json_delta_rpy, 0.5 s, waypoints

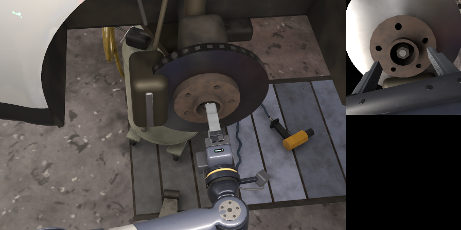R 523 283 1499, 1 100 0, 12 0 -99, 86. Camera 358 -325 2355, 8 59 -80, 99 -11 2

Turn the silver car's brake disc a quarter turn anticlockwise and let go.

{"arm": {"position": {"x": -3.1, "y": 32.6, "z": 1.5}}}
